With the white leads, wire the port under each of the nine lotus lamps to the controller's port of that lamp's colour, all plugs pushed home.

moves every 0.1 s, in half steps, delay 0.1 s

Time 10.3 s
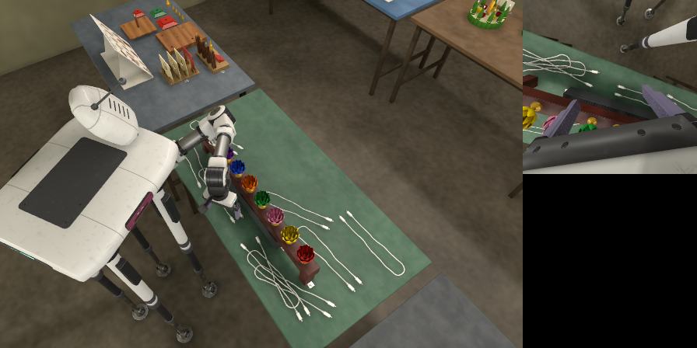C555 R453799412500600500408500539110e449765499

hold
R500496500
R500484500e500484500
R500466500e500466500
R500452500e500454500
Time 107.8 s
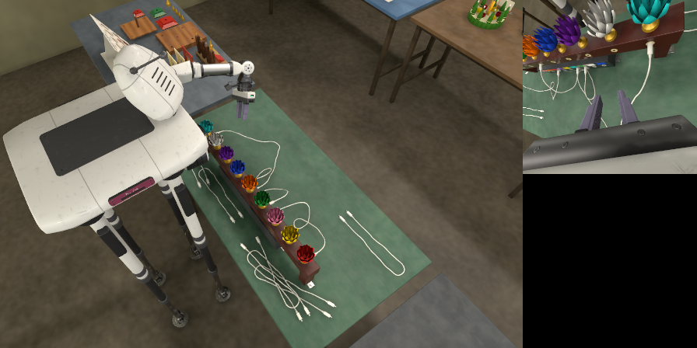C555 R465809543489581442429534562028e390748542

R504492497500502500500
hold
R500500500
hold
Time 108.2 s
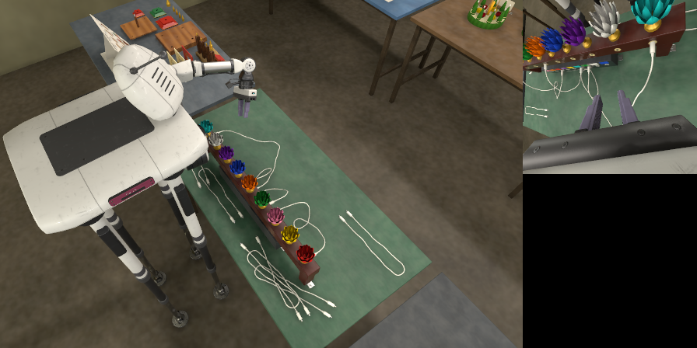C555 R465807543489581442430534562028e390747542

hold
B499504500
B497510500
B494517500
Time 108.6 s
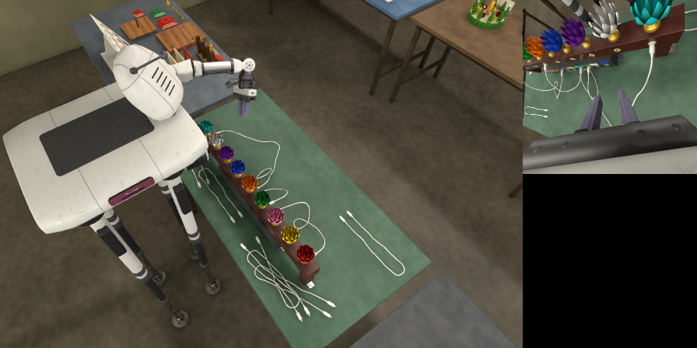C555 R464807544488581443430534562028e389747543

B492523500
B491529500
B489533500
B488537499
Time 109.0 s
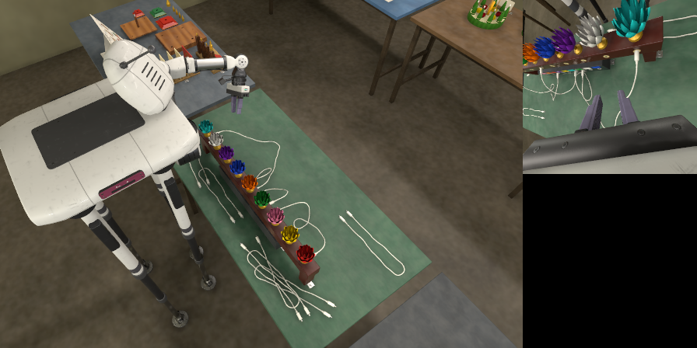C555 R456807550488581443430534562028e382747548

B487539499
B487540500
B487541500
B487540500
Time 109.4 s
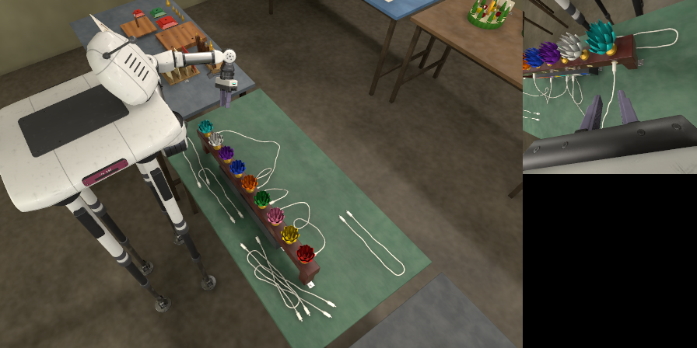C555 R441807560488581442430534563028e368747559

B487538500
B488535500
B490531499
B492526499
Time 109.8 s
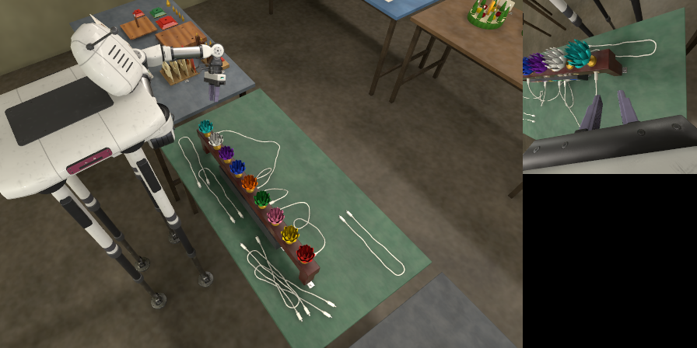C555 R427807570488581442430534563028e354747569

B494520500
B495514500
B497507500
hold
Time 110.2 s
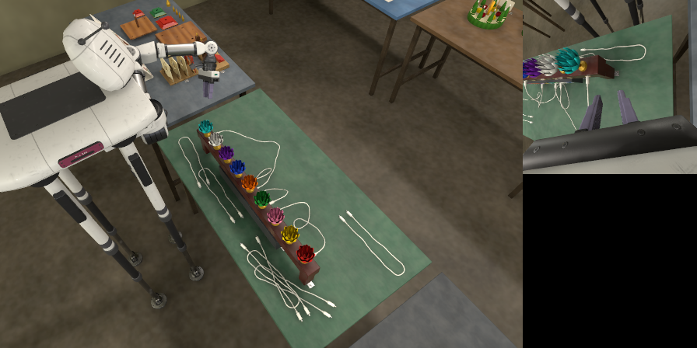C555 R421807575488581442430535563028e346747575

hold
hold
hold
hold
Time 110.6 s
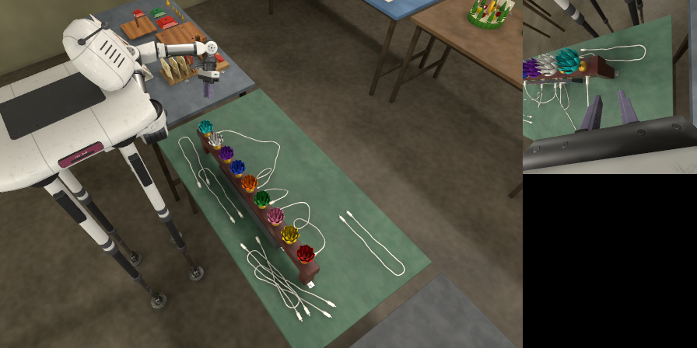C555 R421807575488581442430534563028e346747575

R495506488500502500500
R490516474501504503500
R485532466502506505500
R478548465501506510500
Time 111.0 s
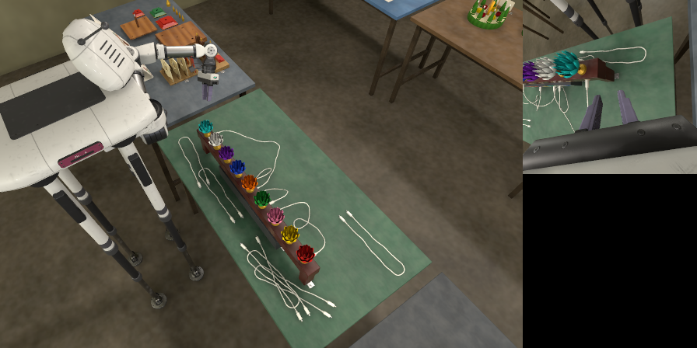C555 R419810572486581443431533564028e345748575

R468564466506508517500e505504503
R462574470512512523500e513498505
R456580476517514523500e521500507
R452582482520518522500
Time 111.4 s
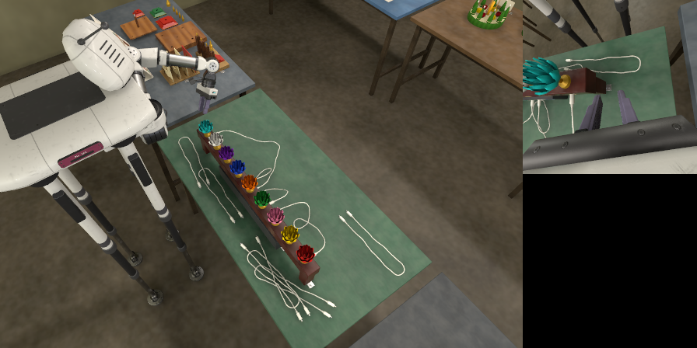C555 R411826564468581451433517572028e347749576

R450576490518522521500
R451568498512526520500
R452554503505528519500
R452542508499528518500
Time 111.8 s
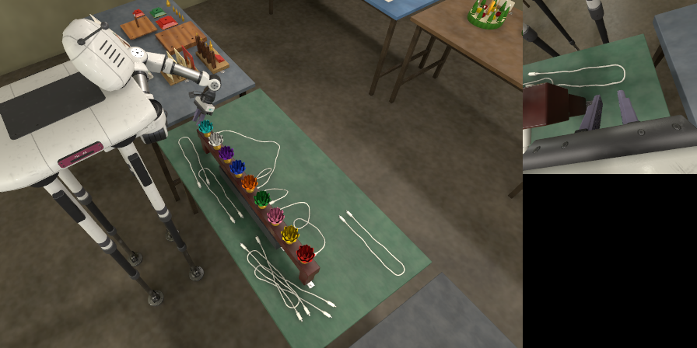C555 R400841563448579466446501584028e352752579

R456536509496524516500
R463536509495520513500
R474534506495514509500
R484528505497508505500
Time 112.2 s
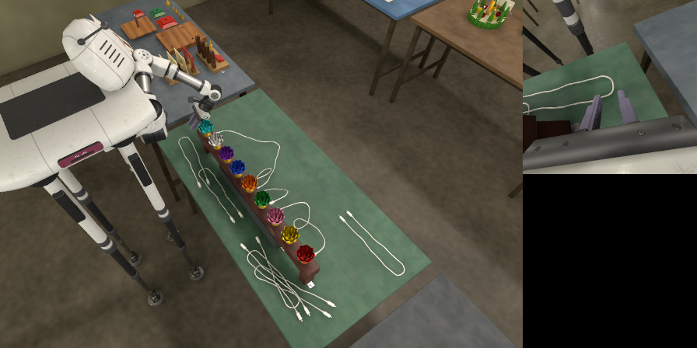C555 R393848564437572472459500591028e354756580

R490520501
R496514500
R498508499500500500500
hold
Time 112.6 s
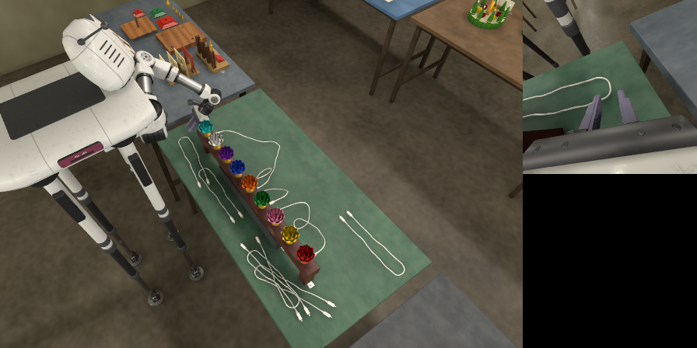C555 R391852564435571472461500592028e355759581

hold
hold
R491502500500498500491
R483506497500494500500
R476510493500484500500
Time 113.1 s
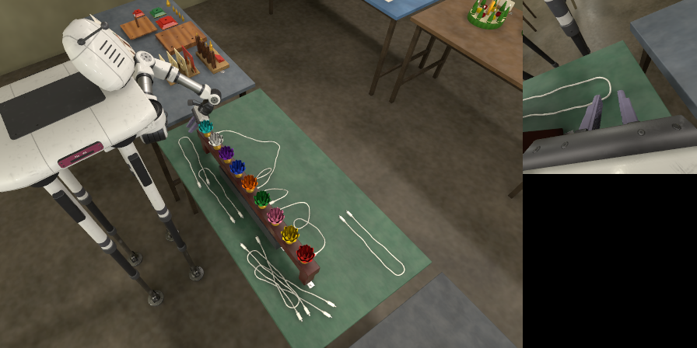C555 R389853564435571472460500592028e354759580

R471512491500474500500
R471512491500468500500
R476512489500466500500
R479514488500464500500
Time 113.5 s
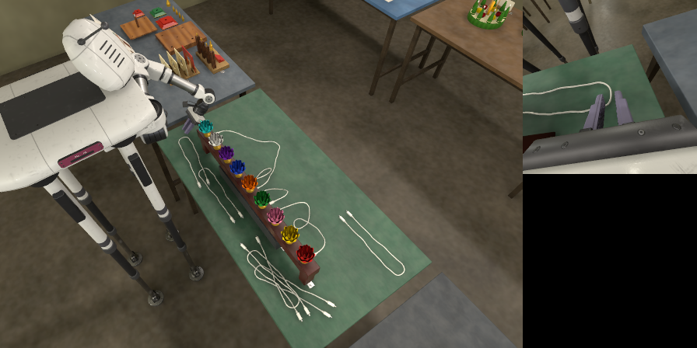C555 R384855562441571462445500584019e347760578

R482514487500464500500
R483518486500466500500
R483520486500472500500
R485522487500484500500
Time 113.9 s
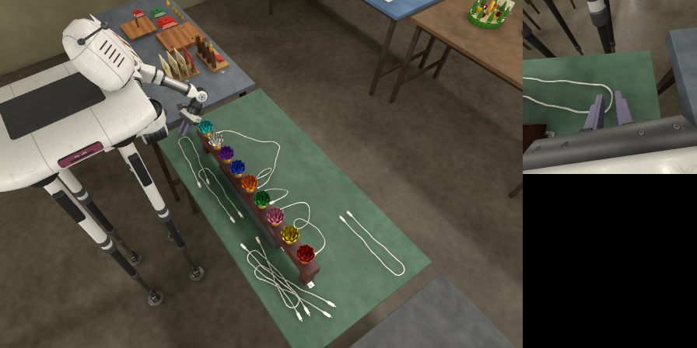C555 R380858559453571447425500567019e338762575

R488520489500494500500
R491516491
R494512494
R497508498
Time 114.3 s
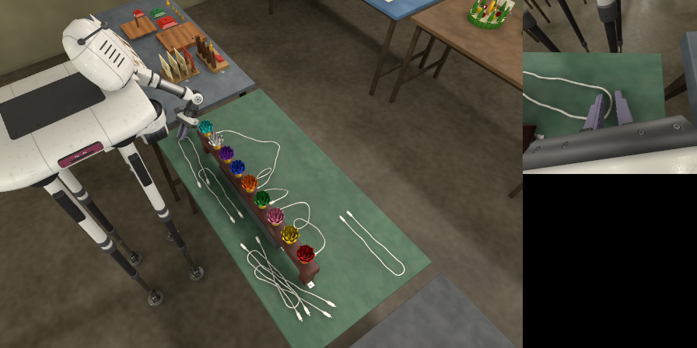C555 R378862557457571444421500561019e334765573

R497508498500500500480
hold
hold
hold
hold
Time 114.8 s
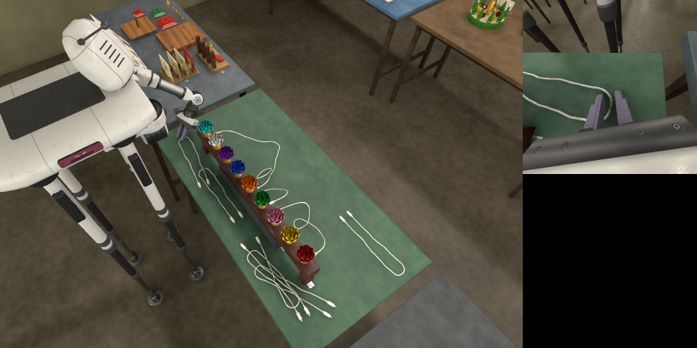C555 R377862557457571444421500561019e334765573

hold
hold
hold
R501504498501504498500
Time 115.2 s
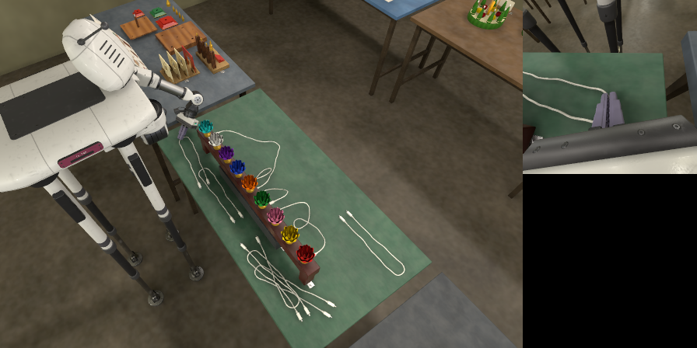C555 R378862557457571444421500561002e334765573

R506496497501508498500
R512488495504514497500
R514482496505520496500
R513482498505524496500
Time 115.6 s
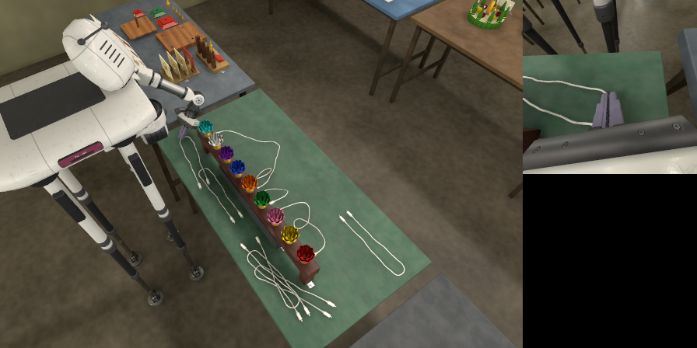C555 R380860556453573450427500568002e336763574

R513482498505526496500
R513484498505522496500
R513486498502518497500
R510486499501512498500
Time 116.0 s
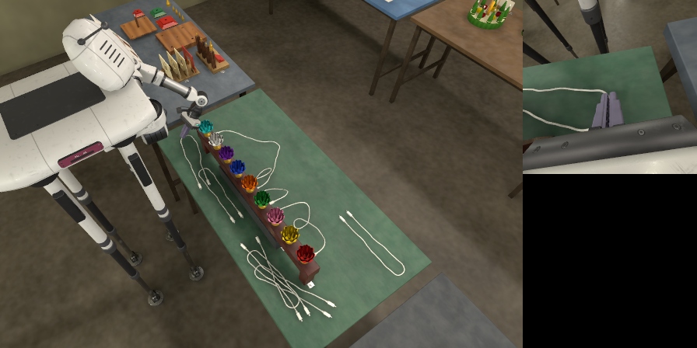C555 R382857556449575459438500578002e339760575

R508488498
R505494498500502500500
hold
hold
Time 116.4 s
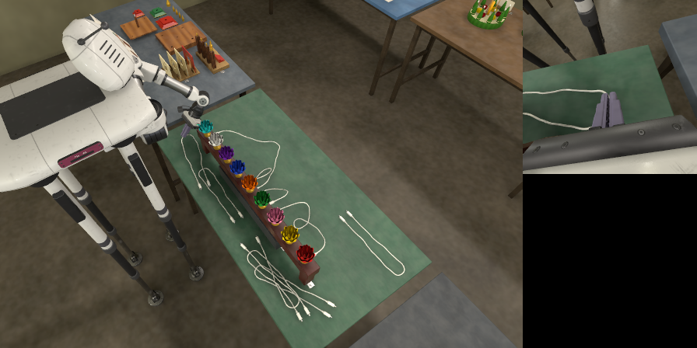C555 R383855555447576462441500581002e341759576

hold
R500488500
R503472499
R505452496498498499500
R507436495496498500500
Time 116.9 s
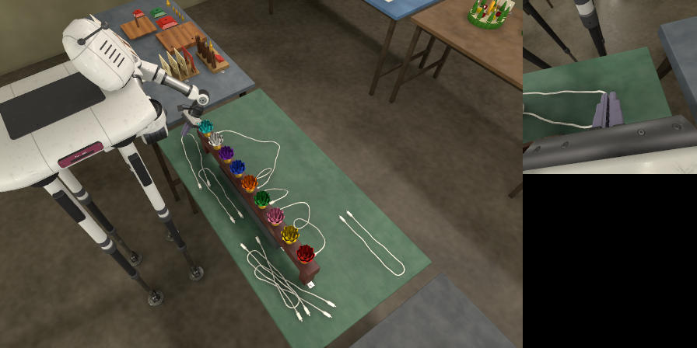C555 R384851555447576462441500581002e340755575

R514420492491496500500
R523410488487494499500
R532408484484494500500e508460491
R539410480482494499500e515466494
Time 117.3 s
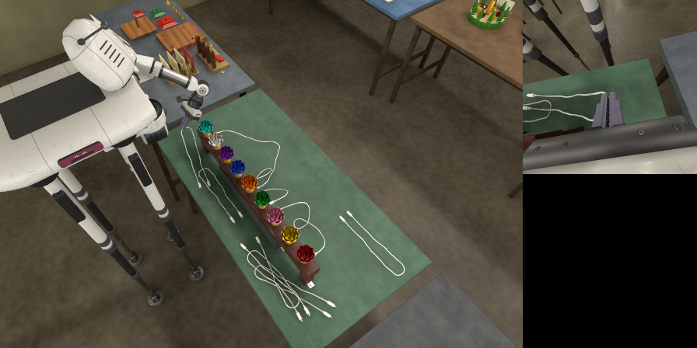C555 R388833553449574455439506579002e340746572

R543414476479492497500e508480498
R546416475477490496500e495514504
R545422477478490494500e494522506
R545428477477490492500e503508504
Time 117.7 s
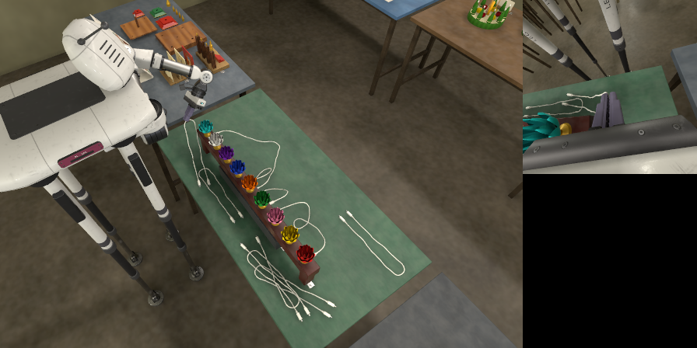C555 R396817549454568444435517574002e340744572

R545432477480490491500
R542436478480490491500
R539438480481490489500
R539440480481490489500e500496500
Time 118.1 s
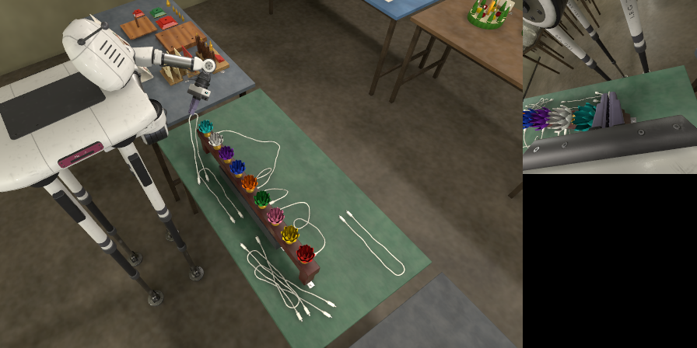C555 R406802545462562431432532566002e341745572

R539440480480488486500e503494499
R539438480480488486500e498498499
R536434481478488486500e496504500
R536428481478488483500e494506499
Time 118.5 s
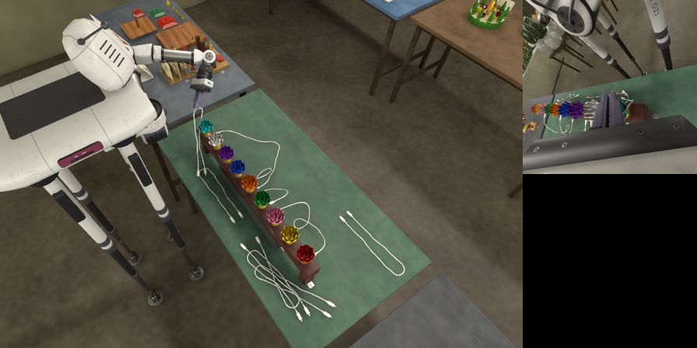C555 R414789541474555420431547555002e342744572

R535418478474488481500e494506499
R533408477470488481500e496508500
R528396479468492480500e499508502
R520388481468498480500e503528511
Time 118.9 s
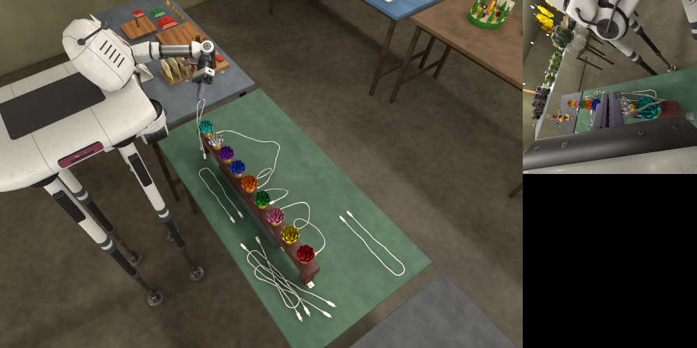C555 R422771536489542410435565538002e341745572

R512384484471502479500e511540518
R506386485472506480500e516528516
R508386482472508480500e527506513
R515390477472510480500e538498514
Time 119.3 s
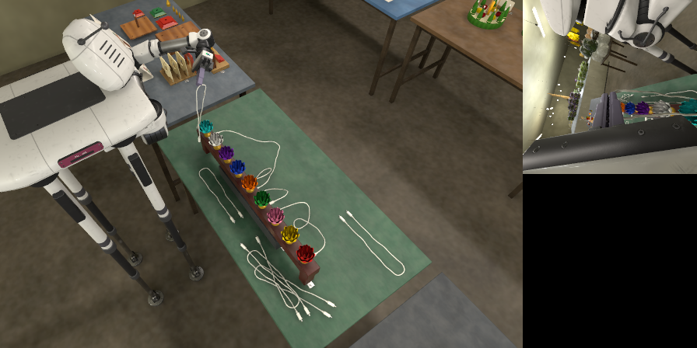C555 R425747533493523403447581523002e342750574

R531398469474512481500e558496519
R548410463474514481500e579498523
R568432456472516480500e604504527
R585454451474518481500e621514525
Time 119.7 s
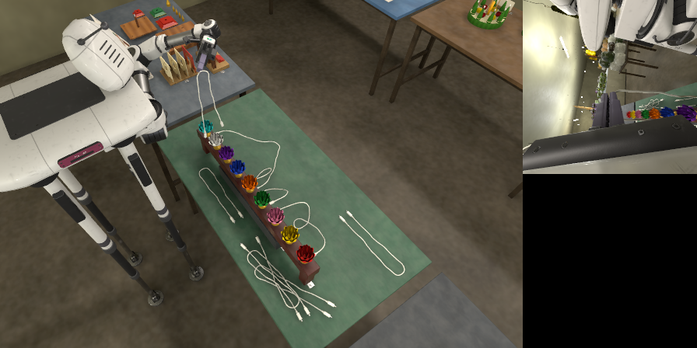C555 R431724527487506401461592511002e355749578

R592472451475518484500e634516515
R592482451478518486500e635516505
R593486449482516487500e633510492
R594488447487514490500e628502480
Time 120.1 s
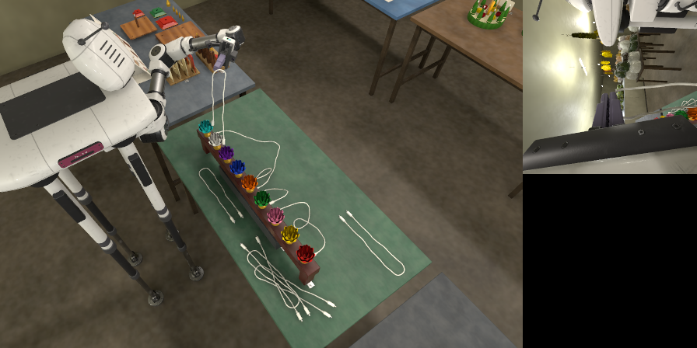C555 R450717517473492404475597499002e382752582

R594488447492510493500e618494470
R594486447496506495500e608490462
R594486447498500499500e598484456
R597488446502496501500e589480451
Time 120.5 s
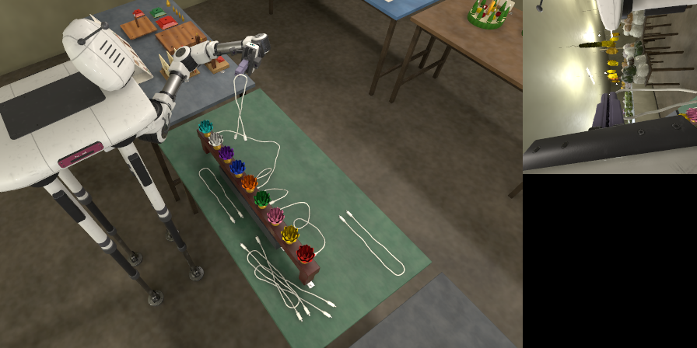C555 R473714504463487408480598494002e414750574

R599490446504494505500e580476447
R599496446506492506500e575480444
R597508446507488508500e566488448
R597520446506486510500e561496449
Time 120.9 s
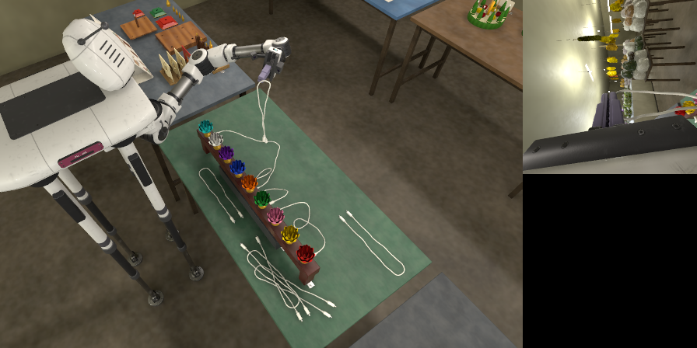C555 R492712494467488406478597496002e428747564

R595534450504486514500e553508454
R591548452505486516500e550514457
R586560457503486520500e544522463
R581568458500486521500
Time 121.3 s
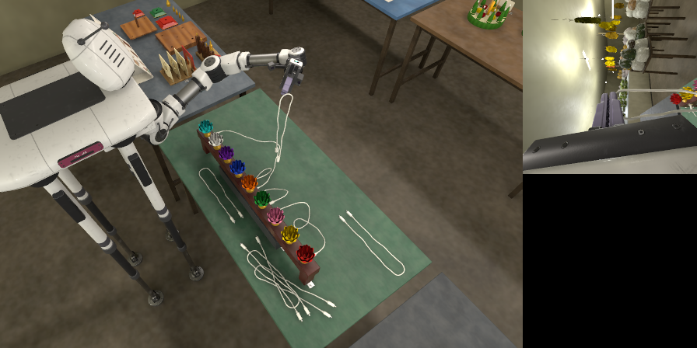C555 R512719483476489404469595496002e441748554

R577574461497486521500
R576574462494488522500
R573574463491490525500
R572572462490492526500e533548457
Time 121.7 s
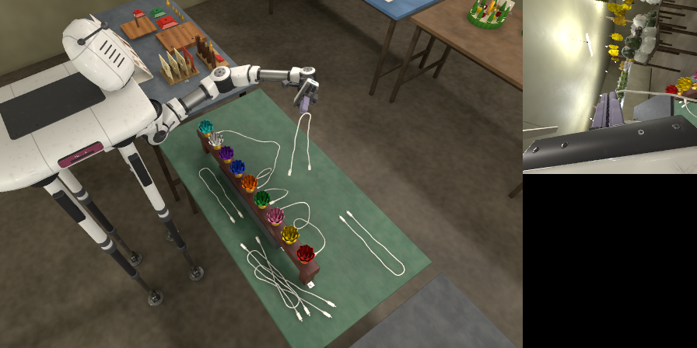C555 R529734475487483402455589491002e449757546

R567566467491492525500e533542454
R562558471490492522500e532540451
R551550474489494519500
R541540480491496516500
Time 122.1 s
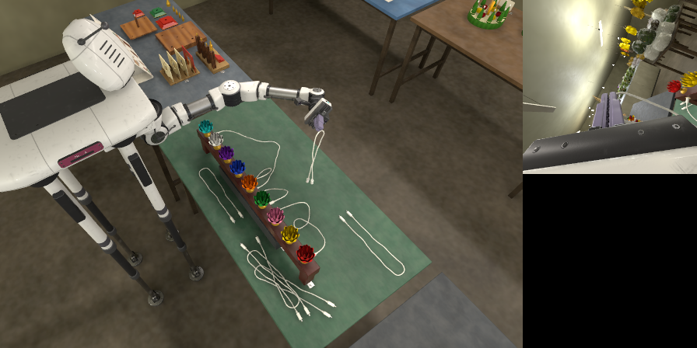C555 R544749468496474403441579481002e457767536

R528526486494498510500
R518516489496498507500
R510508494
hold
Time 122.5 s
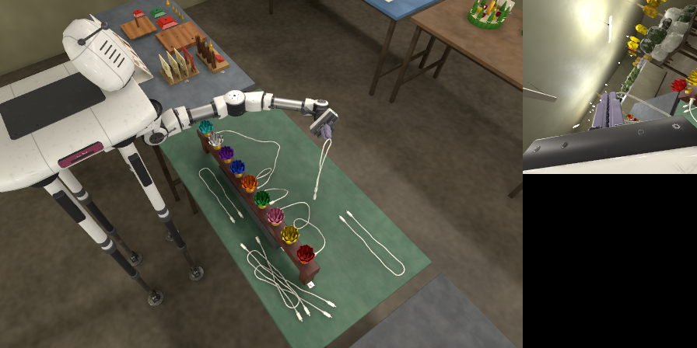C555 R551755464501469405435572476002e461773528

hold
hold
hold
hold
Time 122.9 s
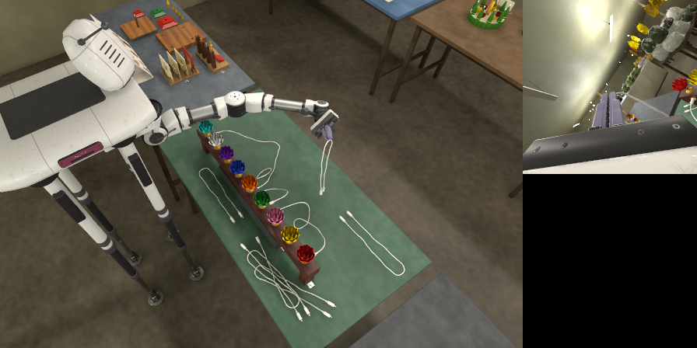C555 R551756464501469405435572476002e461773528

hold
hold
hold
hold
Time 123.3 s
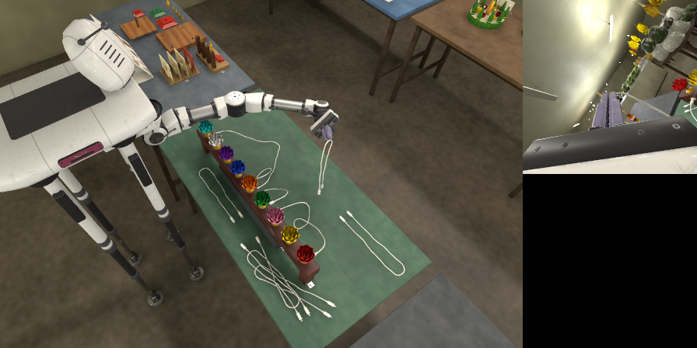C555 R551756464501469405435572476002e461773528

hold
hold
hold
hold
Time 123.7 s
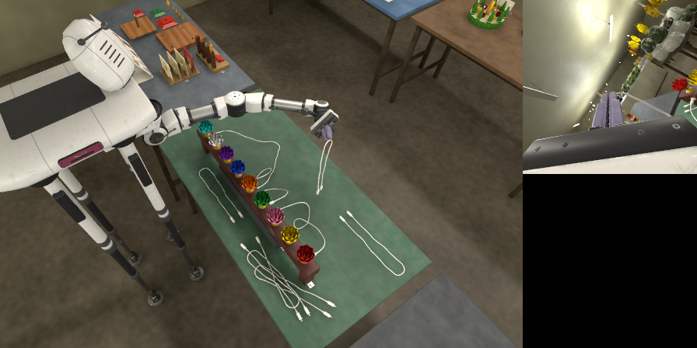C555 R551755464501469405435572476002e461773528

hold
hold
hold
hold
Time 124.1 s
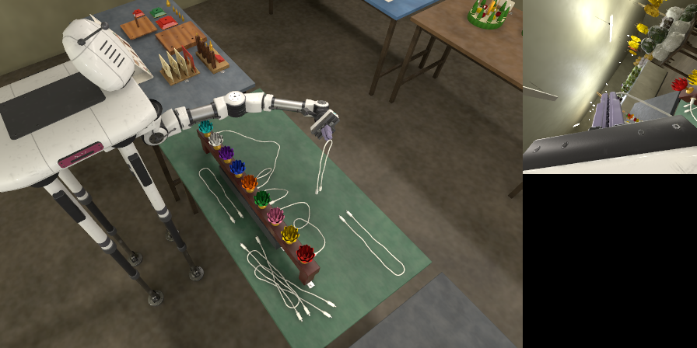C555 R551756464501469405435572476002e461773528

hold
hold
hold
hold
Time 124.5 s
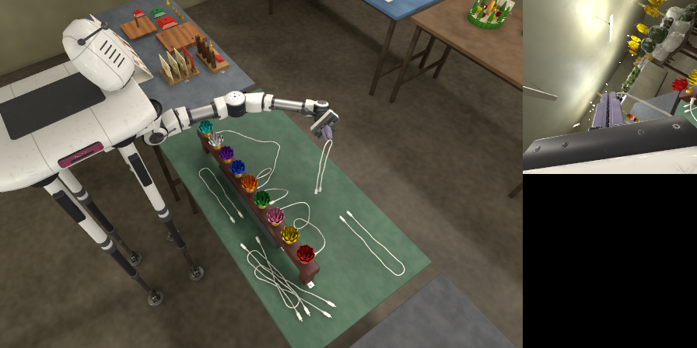C555 R551756464501469405435572476002e461773528

hold
hold
hold
hold
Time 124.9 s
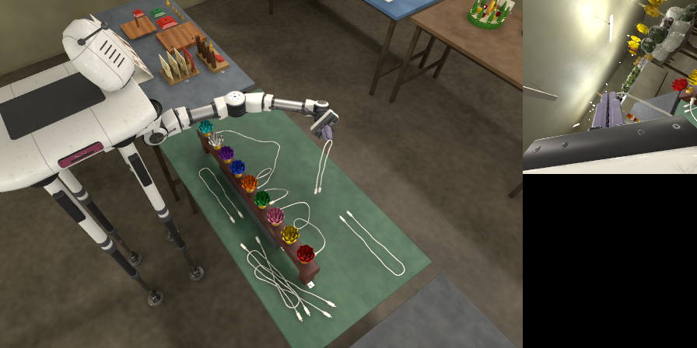C555 R551756464501469405435572476002e461773528

hold
hold
hold
hold
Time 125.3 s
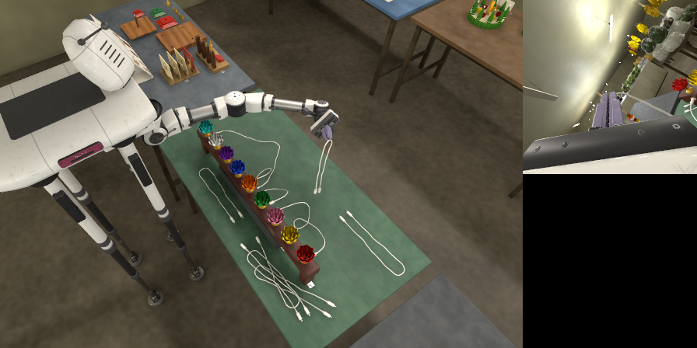C555 R551756464501469405435572476002e461773528

hold
hold
hold
R492512509500498504500
R485528519500496509500
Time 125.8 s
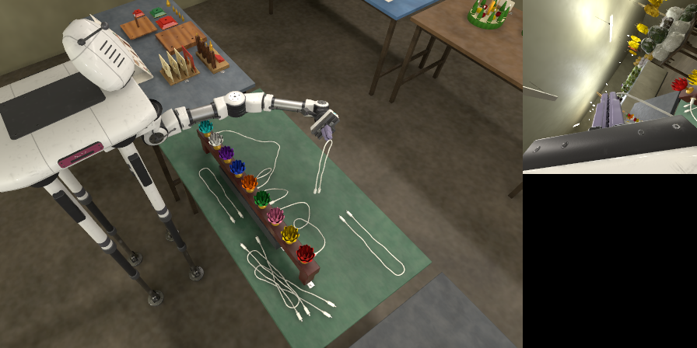C555 R551756464501469405435572476002e461773528

R476542530499496513500
R470548538499496518500
R463554550499496522500e448520581
R454556561497498526500e444524579
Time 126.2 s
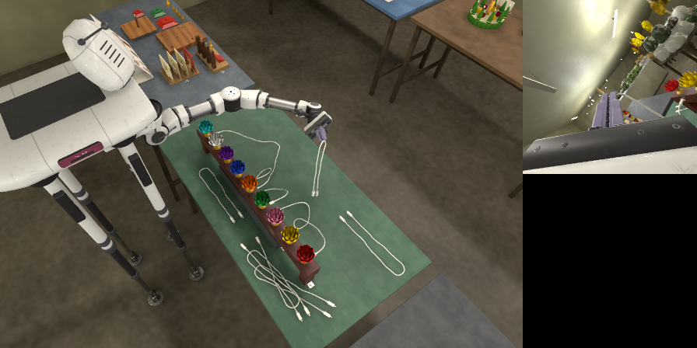C555 R546764470507469405429565473002e454777542

R447552574494502527500e437520575
R443544581493504524500e437520568
R440534583494508519500e440516558
R439528585493510517500e439510551
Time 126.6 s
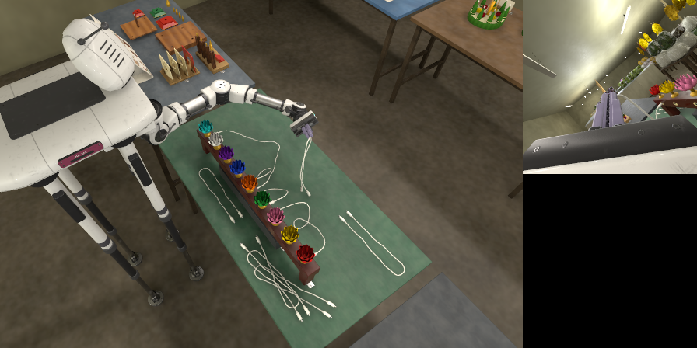C555 R535775485514467407418549471002e440782558

R438526587497510514500e442506546
R437522588500510509500e445500540
R435520587504512505500e451494534
R436520586510512499500e458484529
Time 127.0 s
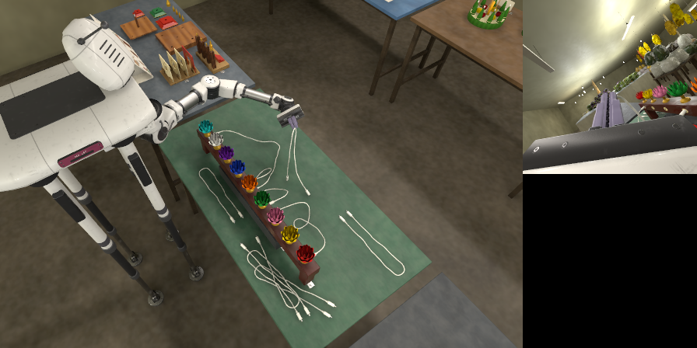C555 R521780503511465407412539474002e427783569

R438522587517512494500e463476525
R438522587524512490500e465470522
R440522583531510490500e466462520
R443526576535510487500e473458515
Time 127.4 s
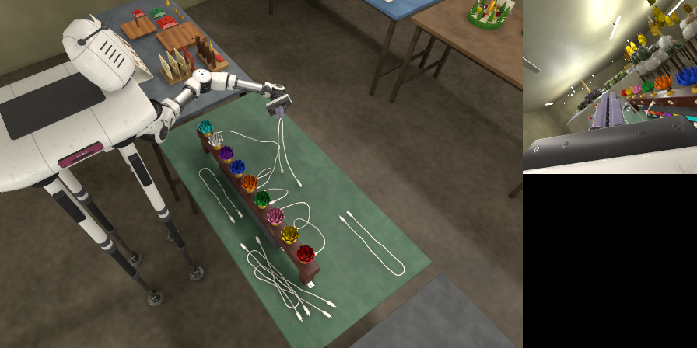C555 R507785522503476403411543486002e418779575

R452532569537508487500e478458511
R459536562536506488500e479462509
R461540556537506491500
R464548551539506492500
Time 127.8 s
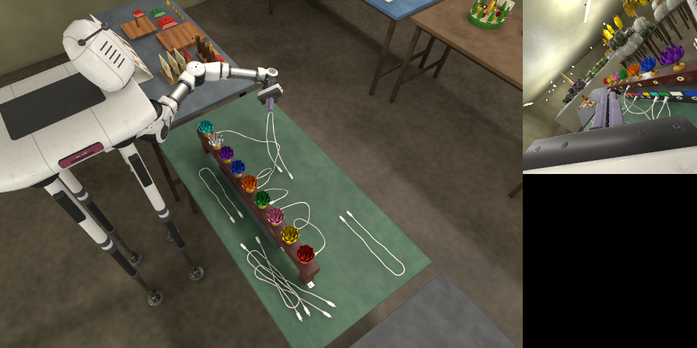C555 R496792537497502400414552504002e412770577

R469556547538506494500
R474562543537506496500e493472501
R476566539538506498500
R477568537537508503500
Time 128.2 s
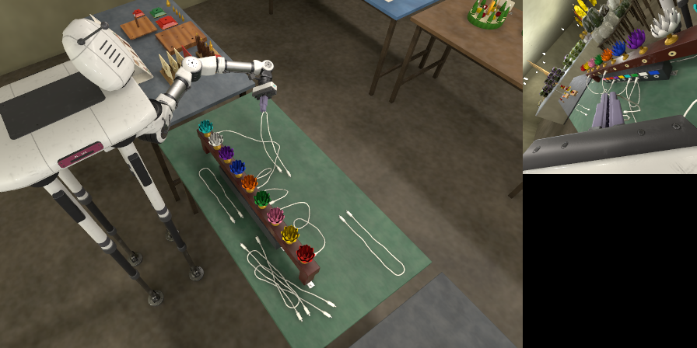C555 R488805548493532406417551524002e409763578

R480570535537510507500
R483568534537510512500
R484568532534510517500e531486485
R486572533530510519500
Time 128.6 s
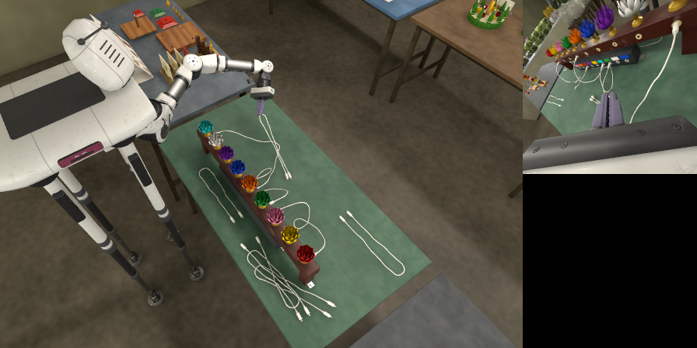C555 R484818555485553417417539540002e411762577

R488580534530510519500
R485588535529510521500
R485594535526510519500
R486594533521508516500
